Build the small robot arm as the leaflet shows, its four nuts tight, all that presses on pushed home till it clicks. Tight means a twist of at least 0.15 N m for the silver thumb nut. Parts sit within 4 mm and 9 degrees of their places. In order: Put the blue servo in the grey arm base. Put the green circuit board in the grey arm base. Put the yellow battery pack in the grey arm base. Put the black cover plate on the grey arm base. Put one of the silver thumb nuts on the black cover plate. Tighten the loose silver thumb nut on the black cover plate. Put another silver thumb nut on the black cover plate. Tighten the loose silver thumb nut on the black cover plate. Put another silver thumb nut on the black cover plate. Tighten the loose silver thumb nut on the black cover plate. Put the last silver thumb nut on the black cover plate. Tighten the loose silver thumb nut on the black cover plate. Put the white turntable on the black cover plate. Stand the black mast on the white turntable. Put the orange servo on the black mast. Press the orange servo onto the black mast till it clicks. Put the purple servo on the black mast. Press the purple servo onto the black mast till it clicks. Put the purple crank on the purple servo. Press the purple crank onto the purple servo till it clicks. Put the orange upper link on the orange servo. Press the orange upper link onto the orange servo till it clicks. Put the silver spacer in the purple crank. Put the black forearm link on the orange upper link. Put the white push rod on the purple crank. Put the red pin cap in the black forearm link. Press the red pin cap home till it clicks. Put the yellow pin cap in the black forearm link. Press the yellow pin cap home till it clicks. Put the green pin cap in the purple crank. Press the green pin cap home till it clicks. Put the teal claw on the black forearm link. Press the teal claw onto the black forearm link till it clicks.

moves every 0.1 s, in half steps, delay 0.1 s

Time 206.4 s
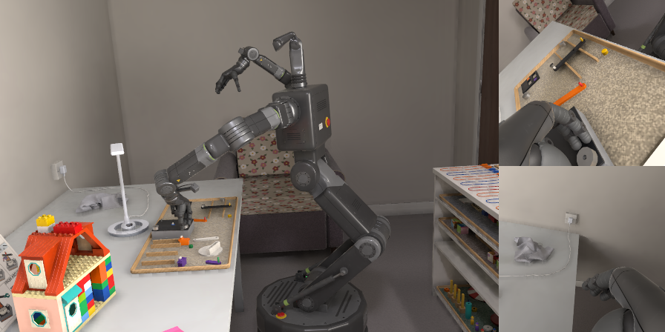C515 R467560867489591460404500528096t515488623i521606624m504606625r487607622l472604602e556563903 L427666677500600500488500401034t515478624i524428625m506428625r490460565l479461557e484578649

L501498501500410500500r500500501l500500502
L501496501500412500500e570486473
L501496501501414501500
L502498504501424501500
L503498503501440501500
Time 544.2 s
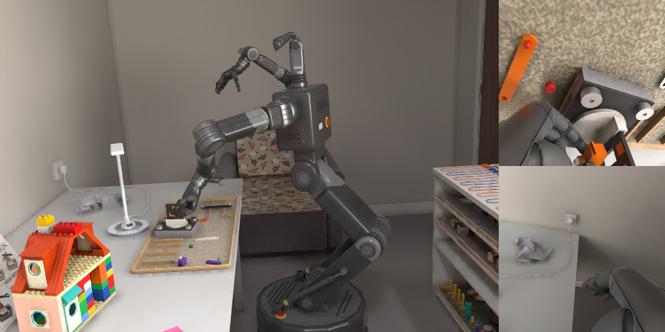C515 R467561867489591460404500528096t515488623i521606624m504606625r487607622l472604602e557562903 L418658695439508422509402483002t516465624i516440625m507455563r490457556l478458551e459583671

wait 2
L501498496493500490500
L500498492485502481500
L497498492484502476500
L500498492485502478500
L500498494491500486500
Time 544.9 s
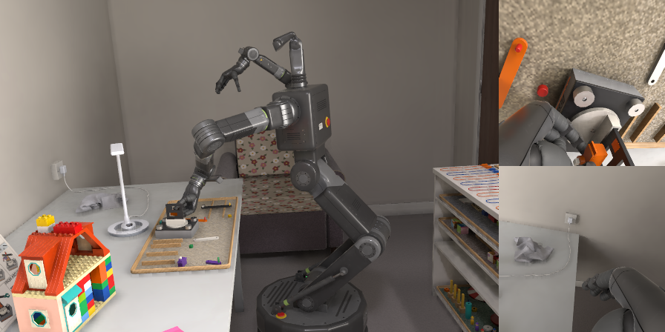C515 R467561867489591460404500528096t515488623i521606624m504606625r487607622l472604602e557562903 L418658694439509422498400491002t516465624i516440625m507455563r490457556l478458551e457583672

hold
L500498500499500499500
hold
hold
L501498499
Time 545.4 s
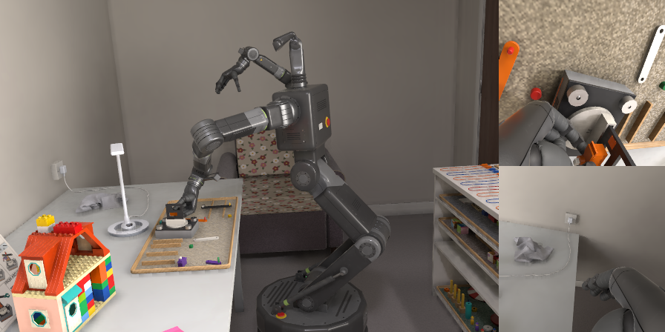C515 R467561867489591460404500528096t515488623i521606624m504606625r487607622l472604602e557562903 L417658693439509421491400495002t516465624i516440625m507455563r490457556l478458551e457582673

L500496497501500501500
L501496496
L501498496
L501498496
L500498494
L500498494
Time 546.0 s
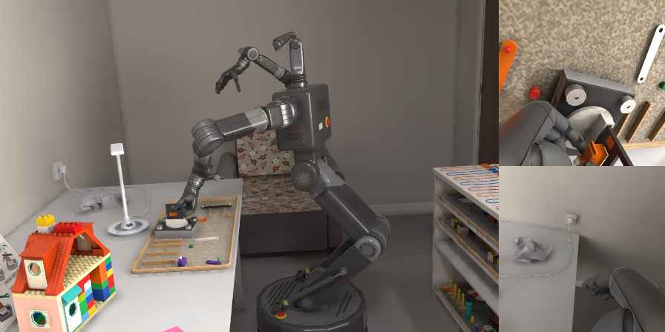C515 R467561867489591460404500528096t515488623i521606624m504606625r487607622l472604602e557562903 L417658692439509421492400495002t516465624i516440625m507455563r490457556l478458551e457582672

L500498494
L501498496
hold
hold
hold
